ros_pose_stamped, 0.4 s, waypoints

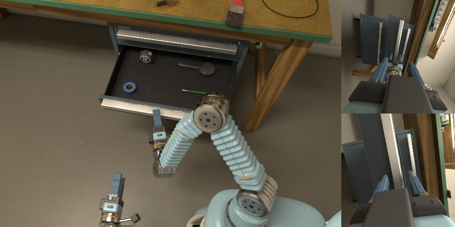R 471 -454 79, 34 -94 0, 0 0 100, 55. L 551 -174 79, 9 -100 0, 0 0 100, 55. Camera 308 37 1053, 10 -46 -88, -98 -19 -1
right_pose: {position: {x: 0.4705, y: -0.4536, z: 0.0791}, orientation: {x: 0.696, y: 0.120, z: 0.121, w: 0.698}}
right_gripper: {position: 0.0549}
left_pose: {position: {x: 0.5507, y: -0.1737, z: 0.0790}, orientation: {x: 0.706, y: 0.031, z: 0.030, w: 0.707}}
left_gripper: {position: 0.0549}

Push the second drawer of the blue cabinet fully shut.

right_pose: {position: {x: 0.4735, y: -0.4609, z: 0.0792}, orientation: {x: 0.697, y: 0.121, z: 0.121, w: 0.696}}
left_pose: {position: {x: 0.5507, y: -0.1735, z: 0.0792}, orientation: {x: 0.706, y: 0.031, z: 0.030, w: 0.707}}
